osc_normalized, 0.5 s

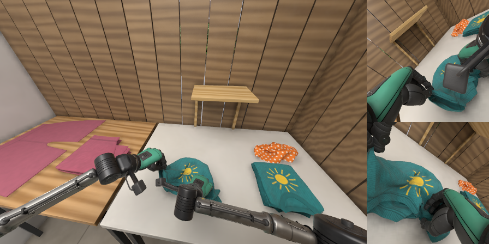R 411 8 818, 10 -3 -99, 94 -34 10, 21, tips 16 31 123, 21 67 125, 4 66 124, -12 64 122, -28 66 110. L 442 159 909, 26 -15 -95, -82 48 -30, 0, tips 15 -50 122, 22 -57 127, 1 -50 126, -12 -47 122, -27 -49 109. Base. Camera 135 14 1342, 83 13 -54, 15 -99 -1

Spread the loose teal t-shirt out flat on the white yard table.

[0.005, -0.005, -0.004, 0.000, 0.000, 0.000, 1.00, 0.017, 0.170, -0.074, -0.007, -0.099, -0.031, 0.006, -0.068, -0.024, 0.000, -0.017, 0.000, -0.001, -0.020, 0.000, 0.000, 0.000, 0.000, 0.000, 0.000, 0.000, 1.00, 0.000, 0.000, 0.000, 0.000, 0.000, 0.000, 0.000, 0.000, 0.000, 0.000, 0.000, 0.000, 0.000, 0.000, 0.000, 0.000, 0.000, 0.000]
